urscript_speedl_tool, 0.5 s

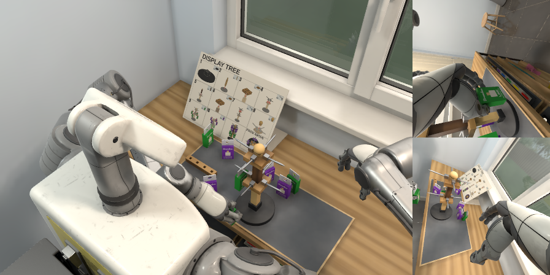R 345 839 634, 0 100 0, -18 0 98, 82, tips 11 2 134, 26 99 135, 7 100 135, -11 43 71. L 20 1032 682, 46 77 43, -69 0 73, 40, tips 14 -22 134, 25 -78 135, 7 -78 136, -12 -47 60. Base. Camera 1192, -3 72 69, 100 5 0

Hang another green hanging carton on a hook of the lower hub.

speedl(in_tool([0.000, -0.001, 0.000, 0.00, 0.00, 0.00]), a=5) # right
rq_move(55) # right
set_thumb([0.000, 0.000, 0.000]) # right
set_index([0.000, 0.000, 0.000]) # right
set_middle([0.000, 0.000, 0.000]) # right
set_ring([0.000, 0.000, 0.000]) # right
speedl(in_tool([-0.051, -0.013, 0.040, -0.12, 0.00, -0.13]), a=5) # left
rq_move(193) # left
set_thumb([0.000, 0.000, 0.000]) # left
set_index([0.000, 0.000, 0.000]) # left
set_middle([0.000, 0.000, 0.000]) # left
set_ring([0.000, 0.000, 0.000]) # left
set_base([0.000, 0.000, 0.000])
